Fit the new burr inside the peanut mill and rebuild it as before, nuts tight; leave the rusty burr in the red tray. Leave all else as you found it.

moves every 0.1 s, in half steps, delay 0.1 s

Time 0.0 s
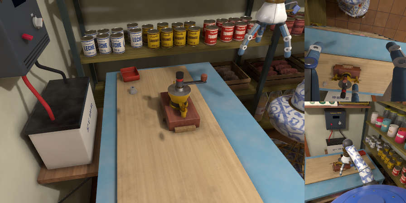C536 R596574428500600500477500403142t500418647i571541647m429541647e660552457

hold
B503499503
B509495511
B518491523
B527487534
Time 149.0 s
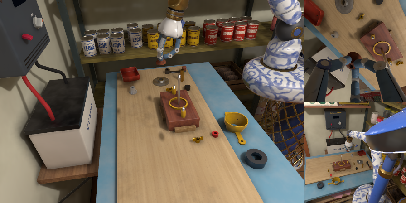C536 R509587448474597500544512411012t500481646i504503640m484509645e600511480

R436520585498520507500
R435524586499520508500
R434526585501520507500
R435530584500520506500
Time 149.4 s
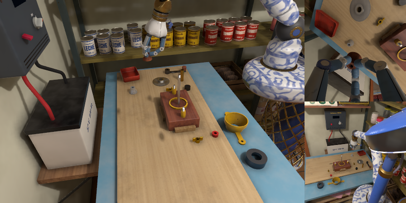C536 R495591467470595503530513406012t500482646i505503640m485509645e592517485

R435534584500520506500
R438536581499518508500t499519490i498498499
R438540578499518508500
R441548578501520507500
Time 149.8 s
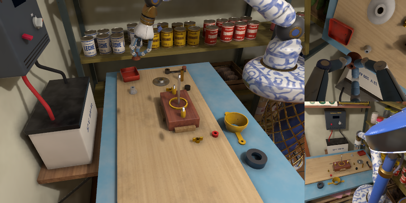C536 R480600487467594507514513402013t500481646i505503641m485509645e581531490

R443554574501520507500
R448560565499520508500
R455564555498518507500
R468564539500514506500
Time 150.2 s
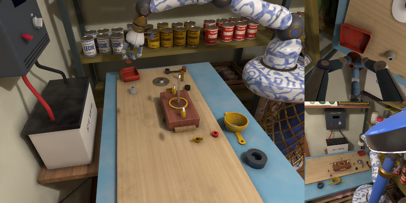C536 R469613501465593512500512401013t500481646i505503641m485509645e572548493

R480558523501512504500
R492540509501508504500t499519490i499498499m517479486
R497524503500506503500t499519490
R498510501t499519490
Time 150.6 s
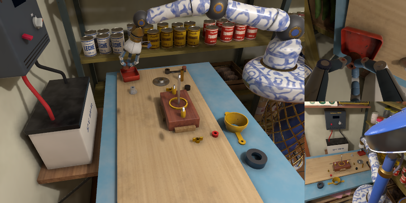C536 R466622505464592514493512401013t500481646i505503641m485509645e570555493

Rt499519490
Rt499519490
Rt499519490
R501500502t499519490
R502508506502500499500t499519490
R505518509503500497500t499519490
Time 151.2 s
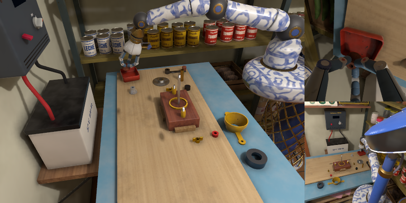C536 R466623505464592514492512401013t500481646i505503641m485509646e569556493

R504532507t499519490
R504540505500500497500t499519490
R501538502t499519490
R500530500t499519490
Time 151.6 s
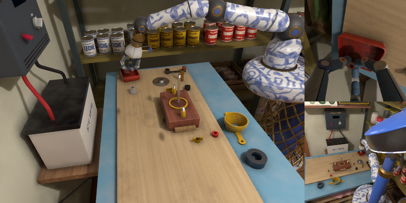C536 R467630507466593515492513401013t500481646i505503641m485509646e568560494

R500520500t499519490
R500512500t499515493m516488490
R500506500t500505498i500499500m505494497
Rt500499500i501500500m499500500
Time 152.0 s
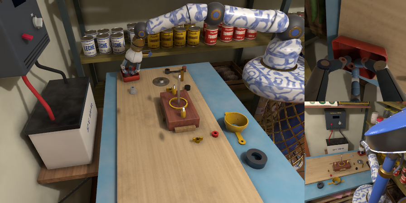C536 R467634507466593515492513401013t500482646i506503641m486511645e568562494

R500502500t500498500i501501500m498499500
Rt500498500i502501500m498500500
Rt500498500i502502501m498500500
Ri502501501
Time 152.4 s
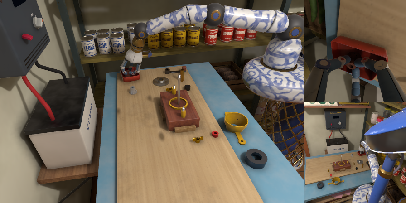C536 R467635506466593515492513401017t500479646i507503641m483511646e568562494

Ri501501500
hold
R500498500i507504502m499500500
R500488500t500499500i510506504m498500500
R502476499i510506504
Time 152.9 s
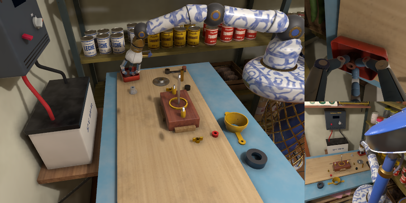C536 R467634506466593515492513401022t500478646i511506642m482511646e568562494

R502460499502496499500i507505503
R503450495502492499500i504503502
R506448476500482497500
R511458458500472494500
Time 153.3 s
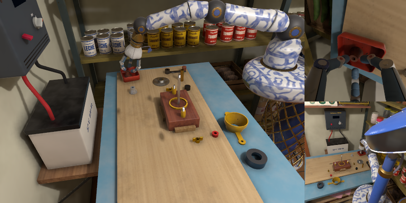C536 R467626505466593514497514401030t500477646i519511646m480511646e569556493

R514472440502466493500
R516484430501466492500
R519494425501464492500i501500500
R519502425499464493500
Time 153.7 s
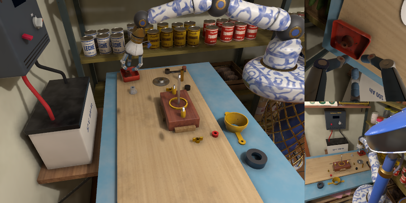C536 R470620492468594507521514403030t500477646i520512646m480511646e571550490

R518508426499464493500
R517512429499464493500
R516520436500466494500
R512524444500470494500
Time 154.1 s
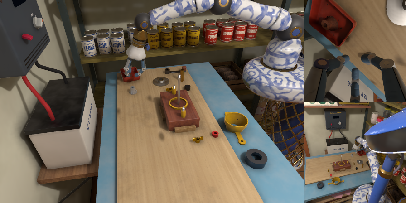C536 R474623476472596499547513413031t500477646i521512646m480511646e571549487

R508524464500478494500
R504520483500486497500
hold
R500502500
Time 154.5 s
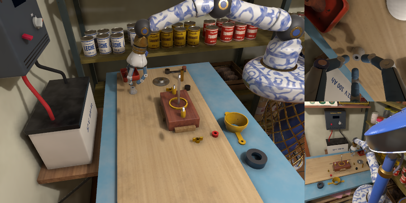C536 R475627470475597496559512420031t500477646i521512646m480511646e570552486

R500500500
hold
R500500500
R502510499
R503522497
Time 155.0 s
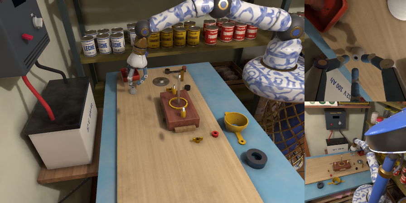C536 R475628469474597495559512420031t500477646i521512646m480511646e570552486

R503534497
R502538499
R502530499
R502518499
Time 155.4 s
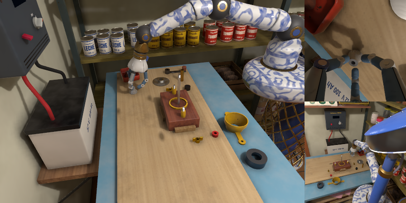C536 R476635469475597496559512420031t500477646i521512646m480511646e569555486

R500508500
hold
hold
Rt500502500i498499500m501499500
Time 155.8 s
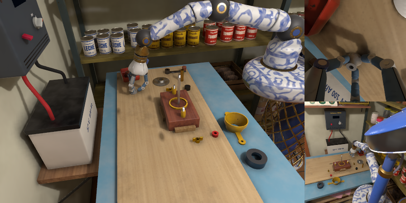C536 R476636469474597495559512420031t500477646i521511646m480511646e569555486

Rt500504500i496498500m503498500
Ri496498500
Rt500504500i496498500m504498500
Rt500501500i497499499m503499499
Rt500505498i493496497m507496497
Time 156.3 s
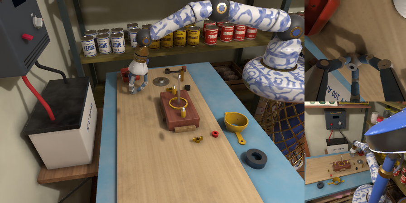C536 R476636469474597495559512420024t500480647i516509646m482511647e569555486

Rt500508496i490494494m511493494
Rt500509496
Rt500510495i491495495m512492493
Rt500511495i491495496m513490492
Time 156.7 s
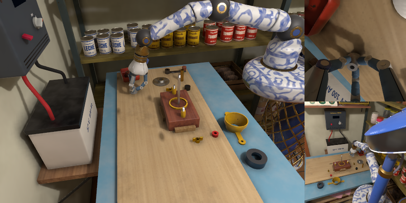C536 R476636469474597496559512420019t500481646i512507644m484510646e569555486

Rt500513494i491495496m515488491
Rt500514493i489494495m517487490
hold
R500500500m516487490
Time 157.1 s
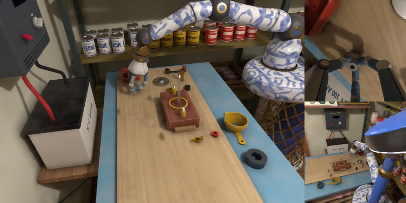C536 R476636469475597496559512420018t500481646i511506643m484510645e569555486

R499494498i490495495
R497486500
R500466500t500512494i494497496m513487491
R503444497t500509496i497499499m510488494
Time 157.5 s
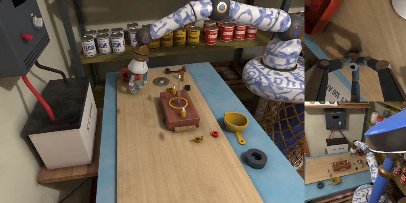C536 R476634469475597496559512420017t500481645i511506643m484510645e569555486

R511426491
R520412483t500511495i495498498m511486492
R533406474t500513494i493496496m514485490e530432503
R545404463t500515493i491495495m516484488
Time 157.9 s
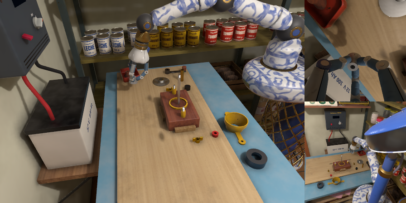C536 R479618466474596496559512420018t500481646i511506644m484510646e572546486

R555412454
R563420447
R569430442i492496496
R572438440
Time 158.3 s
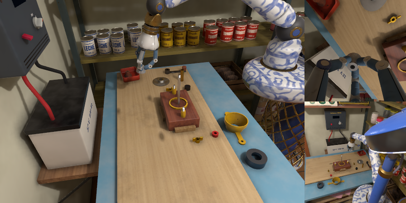C536 R491600456474596496559513420017t500481646i510506644m484509645e582529485

R576446436
R581450432
R582458430t499515492i493496496m515483488
R579468433
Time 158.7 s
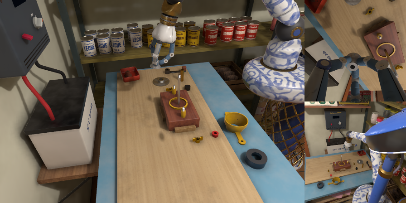C536 R510588441474596496559513420017t500481646i510506644m484509645e597513479

R575478437
R566486442t499515492i494496497
R553496454
R539504466
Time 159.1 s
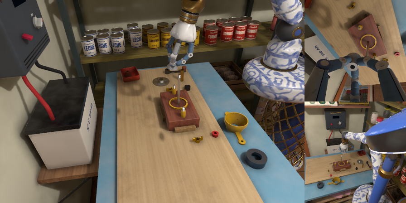C536 R524585428474596496559513421017t500481645i510506644m484509645e605507476

R525510480
R513510491t499515492i495497497
hold
R500502500
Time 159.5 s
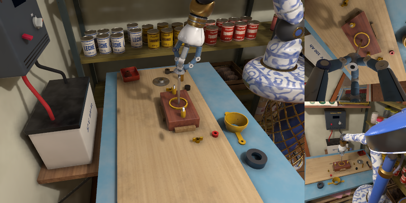C536 R527587426474597496559513421017t500481645i510506644m484509645e606507475

Rt499515492i496497498m516483487
hold
R498498501500500497500
R496498501502500485500
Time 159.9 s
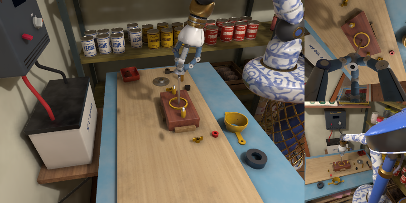C536 R527588426475597496560512421017t500481645i511506644m484509645e606507475

R494502500505500472500
R496508498503500479500
R499510498t499515493i497498499
R503508500
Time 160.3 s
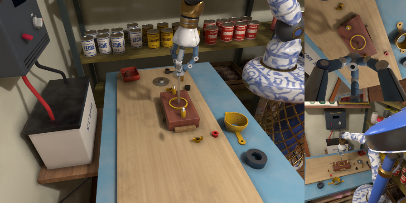C536 R527589425488599498561506421017t500481645i511506644m484509645e599512473

R500510500500500500500t499515492
R500512500t499516491m516482487
R502510499
R501510502t499515492m515483488
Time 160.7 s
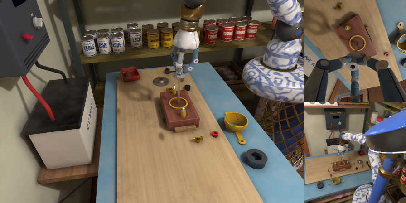C536 R527591425488599498561506421017t500481645i511506644m484508645e599513473

R500510500
R500510500
R501506502
R501502502
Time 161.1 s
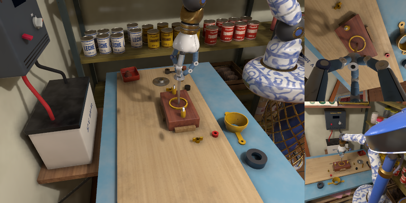C536 R527593425488599498561506421017t500482645i511506645m484508645e598513473

hold
hold
R500506500
R500516500
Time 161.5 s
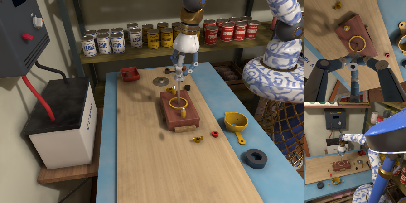C536 R527594425488599498561506421017t500482645i511506645m484508645e598513473

R501532502
R501548502t499515493i498497499
R503560500498500510500t499515493
R504568502497500521500t499515492m516484488
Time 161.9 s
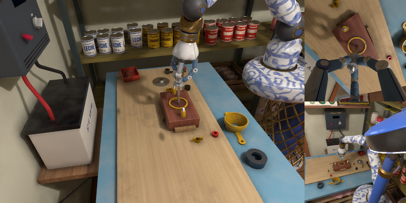C536 R527602425487599498561506421018t500481645i511506645m483508645e596514473

R504566502497500530500t499516492m517483487
R504564502496500532500t499516492m516484488
R504558502495500528500t499516492
R501552502497500521500
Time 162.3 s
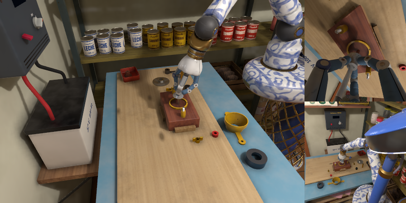C536 R527617426466594495558517420020t500481645i512507644m481506646e601512469

R500540500499500511500t500513494i487492492m521494490
R500530500500500506500
R498524501
R497516500t500514494m522493488
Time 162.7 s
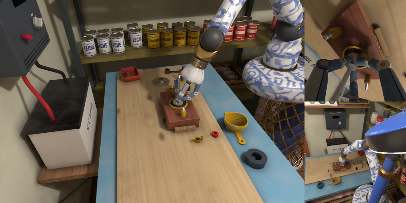C536 R527624426461592495557519420019t500481645i510507642m480507646e600513466

R497506500i490493495m522491488
R497504500
Rt500514493i491494496
hold
Rt500511495i494496498m517493491
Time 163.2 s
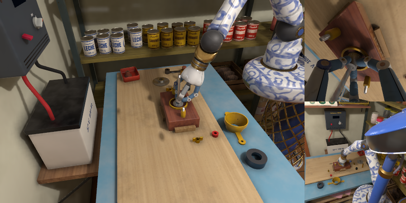C536 R527624426461592495557519420019t500481646i509507641m480506646e600513465

Rt500504498i498498499m506498497
Rt500499500i501500500m499500500
R497500500t500498500m499501500
R497498500i502501501
R497492500
R499488498
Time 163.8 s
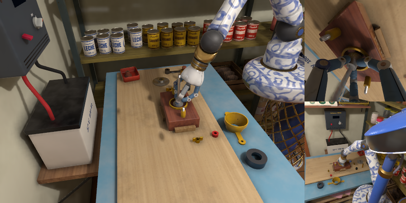C536 R527624426461592495557520420022t500479646i510507641m478508647e600513465

R500480500
R500474500
R498468501i501500501m500501500
R500466500t500499501i505502503m501502500
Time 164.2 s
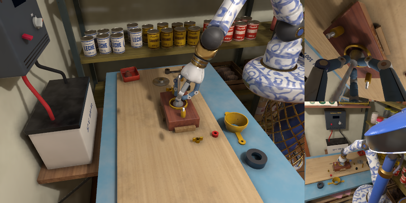C536 R527620426460592495557520420023t500479646i511508642m478508647e602512466

R500478500i506503504m501503500
R500492500i506503503m502503500
Rt500499500i505502502m501502500
hold
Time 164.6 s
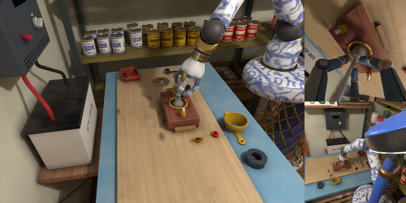C536 R527616426461592495557520420027t500478647i516510645m479510647e603510468

R500498500t500497500i504502501m499501500
R500488500t500494500i507504501m495503500
R500474500t500494500
R500450500
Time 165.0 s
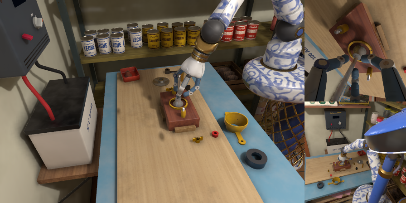C536 R527615426461592495557520420033t500475647i521512646m479512647e604510469

R500426500
R500410500
R500406500t500498500i502501500m498502500
R502422499t500492500i506504500m493504500
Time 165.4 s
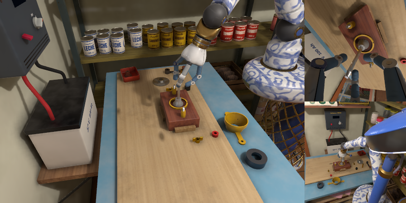C536 R527598426461592495557520420042t500471647i525515647m475514647e611505473

R508446493500500497500t500487500i511506500m489507500
R524468473t500483500i515508500m485509500
R544482453500500494500t500487500i512507500m488507500
R564494436500500494500
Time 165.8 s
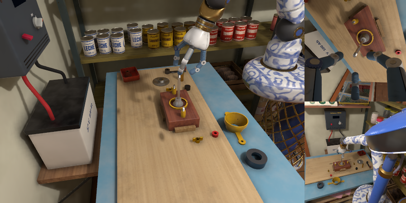C536 R529588423462592495557519420065t500459647i534520647m465520647e614503473

R573506425502500493500
R576514423501500492500
R577522421501500492500
R577528424501500492500
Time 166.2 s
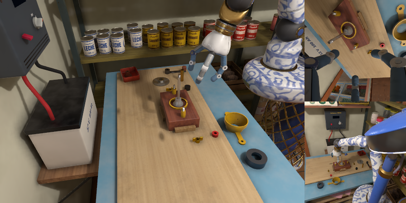C536 R544589408466594495558517420081t500452647i542524647m458524647e616503468

R574530424501498492500
R574536424501498492500
R573540425501500492500
R571544427501500492500
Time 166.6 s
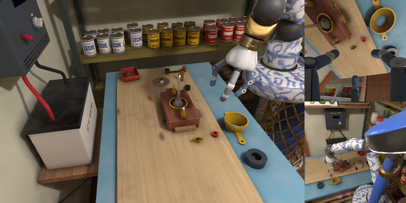C536 R562596390472596496559514421081t500451647i542524647m458524647e615506457

R571548430501500492500
R567556433499500493500
R564562436499498493500
R558572441499498493500
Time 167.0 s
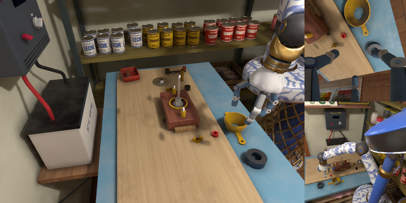C536 R575606377477597497560512421081t500451647i542524647m458524647e614511449

R550578451499500493500
R535574467500500494500
R520564480500500494500
R511548491
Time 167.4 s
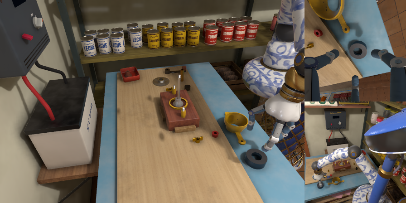C536 R586621367482598497560509421081t500451647i542524647m458524647e612520437

R505530496
R500512500
hold
R498500501
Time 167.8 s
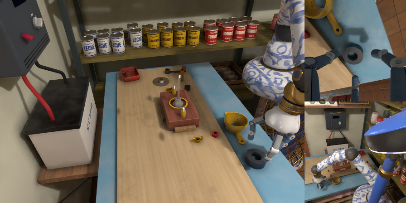C536 R587629365483599497560508421081t500451647i542524647m458524647e611523434

hold
R500500500
R500508500
R500518500
R500530500
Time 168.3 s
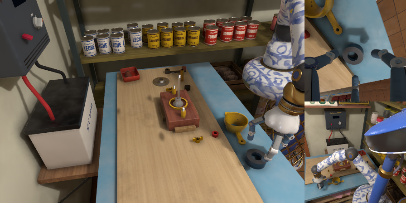C536 R587630365483599497560508421081t500451647i542524647m458524647e610524433

R500538500
R502538499
R503532500
R501520502
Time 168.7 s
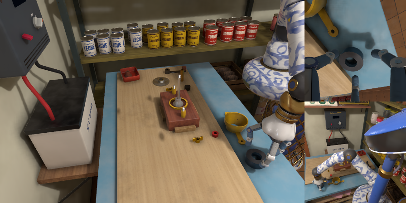C536 R587638365483599497560508421081t500451647i542524647m458524647e609528430

R498514501
hold
hold
Rt500503500i498499500m502499500
